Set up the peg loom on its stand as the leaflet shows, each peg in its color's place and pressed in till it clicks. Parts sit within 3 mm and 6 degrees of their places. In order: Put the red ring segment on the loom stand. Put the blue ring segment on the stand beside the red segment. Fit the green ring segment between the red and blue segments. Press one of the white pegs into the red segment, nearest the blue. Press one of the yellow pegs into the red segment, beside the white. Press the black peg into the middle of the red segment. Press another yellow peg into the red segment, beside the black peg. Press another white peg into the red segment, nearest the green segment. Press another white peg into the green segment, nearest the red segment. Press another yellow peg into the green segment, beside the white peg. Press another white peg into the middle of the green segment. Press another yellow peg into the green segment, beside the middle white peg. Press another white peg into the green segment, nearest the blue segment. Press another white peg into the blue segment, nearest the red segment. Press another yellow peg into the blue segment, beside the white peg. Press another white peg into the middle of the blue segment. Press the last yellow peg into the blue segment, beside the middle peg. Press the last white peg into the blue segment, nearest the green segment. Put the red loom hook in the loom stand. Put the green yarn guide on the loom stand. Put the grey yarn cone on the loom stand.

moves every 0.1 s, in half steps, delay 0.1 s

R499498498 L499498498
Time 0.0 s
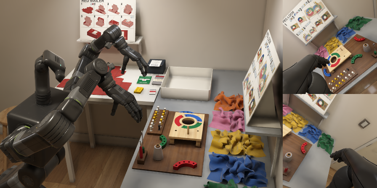C529 R483688539500600500595500468096t515488623i521606624m504606625r487607622l472604602e430661476 L487686640500600500405500532096t515512623i521394624m504394625r487393622l472396602e422681698

R496494499 L497492497
R496482499e499488504 L496482499e496486501
R494466500500500498500e497474505 L494466500500500498500e493468504
R494452500e492460506 L494452500e488452505
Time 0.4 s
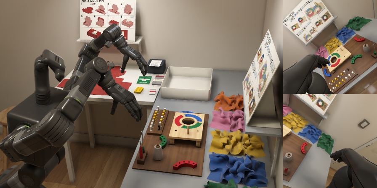C529 R483685539500600500595500468096t515488623i521606624m504606625r487607622l472604602e430660476 L487684640500600500405500532096t515512623i521394624m504394625r487393622l472396602e422679698

R494444499e490454508 L494444499e487438501
R497440497e489452510 L497440497e486434499
R499448498e492456508 L499446498e488440499
R500456498e492458508 L500454498e489448501
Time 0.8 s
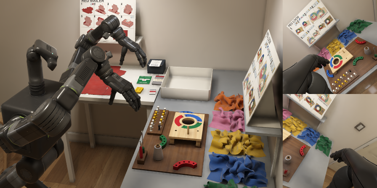C529 R481674539501600500595500468096t515488623i521606624m504606625r487607622l472604602e428651477 L486673640501600500405501532096t515512623i521394624m504394625r487393622l472396602e419667699

R503460497e492460506 L502460499e491454502
R500462498e493462504 L500462498e493456502
R499462498e495462505 L501460496e493454502
R499458498e495458505 L501454496e494450500
